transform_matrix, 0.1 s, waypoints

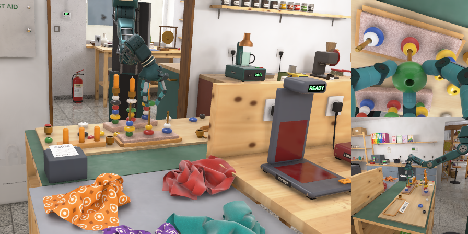R 592 228 180, -1 0 -100, 28 -96 0, 38, tips 0 -27 152, 24 14 152, -24 14 152. Base. Camera 2102 447 525, -96 -7 -26, -9 99 6
matrix: 0.959 0.285 -0.006 0.592 0.285 -0.959 0.002 0.228 -0.005 -0.003 -1.000 0.180; gripper: 0.038; thumb: 0.000 -0.027 0.152; index: 0.024 0.014 0.152; middle: -0.024 0.014 0.152
base: 0.000 0.000 0.000

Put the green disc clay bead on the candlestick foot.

matrix: 0.959 0.285 -0.005 0.592 0.285 -0.959 0.002 0.229 -0.004 -0.003 -1.000 0.175; gripper: 0.023; thumb: 0.000 -0.011 0.145; index: 0.003 0.003 0.143; middle: -0.004 0.002 0.141
